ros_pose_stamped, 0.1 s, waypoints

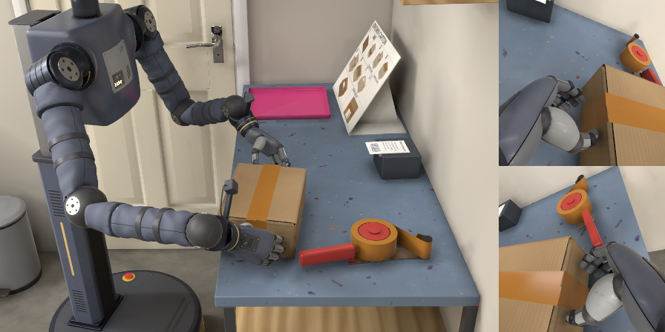R 592 -310 77, -18 83 -53, 96 3 -29, 69, tips 10 0 124, 21 85 125, 4 84 126, -13 85 122, -28 87 109. L 536 -10 76, 16 -83 -54, -89 -36 29, 51, tips 19 -18 124, 21 -84 126, 4 -84 125, -13 -85 121, -28 -87 109. Base. Camera 903 -1397 889, -25 84 -49, 96 27 -4
right_pose: {position: {x: 0.5924, y: -0.3098, z: 0.0770}, orientation: {x: -0.657, y: -0.579, z: -0.233, w: 0.423}}
right_gripper: {position: 0.0692}
right_thumb: {thumb_x: 0.0098, thumb_y: 0.0004, thumb_z: 0.1237}
right_index: {index_x: 0.0207, index_y: 0.0852, index_z: 0.1254}
right_middle: {middle_x: 0.0036, middle_y: 0.0841, middle_z: 0.1257}
right_ring: {ring_x: -0.0125, ring_y: 0.0846, ring_z: 0.1217}
right_little: {little_x: -0.0277, little_y: 0.0869, little_z: 0.1091}
left_pose: {position: {x: 0.5361, y: -0.0101, z: 0.0755}, orientation: {x: 0.762, y: -0.433, z: 0.313, w: 0.366}}
left_gripper: {position: 0.0509}
left_thumb: {thumb_x: 0.0188, thumb_y: -0.0184, thumb_z: 0.1237}
left_index: {index_x: 0.0210, index_y: -0.0843, index_z: 0.1255}
left_middle: {middle_x: 0.0039, middle_y: -0.0843, middle_z: 0.1253}
left_ring: {ring_x: -0.0126, ring_y: -0.0852, ring_z: 0.1214}
left_little: {little_x: -0.0277, little_y: -0.0866, little_z: 0.1091}
base: {forward: 0.0000, left: 0.0000, turn_left: 0.000}

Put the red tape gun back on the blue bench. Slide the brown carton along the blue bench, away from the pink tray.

right_pose: {position: {x: 0.5920, y: -0.3067, z: 0.0689}, orientation: {x: -0.661, y: -0.572, z: -0.235, w: 0.425}}
right_gripper: {position: 0.0259}
right_thumb: {thumb_x: 0.0157, thumb_y: 0.0327, thumb_z: 0.1219}
right_index: {index_x: 0.0207, index_y: 0.0692, index_z: 0.1244}
right_middle: {middle_x: 0.0046, middle_y: 0.0762, middle_z: 0.1247}
right_ring: {ring_x: -0.0124, ring_y: 0.0842, ring_z: 0.1218}
right_little: {little_x: -0.0276, little_y: 0.0870, little_z: 0.1090}
left_pose: {position: {x: 0.5354, y: -0.0204, z: 0.0699}, orientation: {x: 0.765, y: -0.423, z: 0.316, w: 0.368}}
left_gripper: {position: 0.0685}
left_thumb: {thumb_x: 0.0314, thumb_y: -0.0001, thumb_z: 0.1239}
left_index: {index_x: 0.0210, index_y: -0.0846, index_z: 0.1247}
left_middle: {middle_x: 0.0039, middle_y: -0.0850, middle_z: 0.1255}
left_ring: {ring_x: -0.0127, ring_y: -0.0852, ring_z: 0.1214}
left_little: {little_x: -0.0277, little_y: -0.0864, little_z: 0.1091}
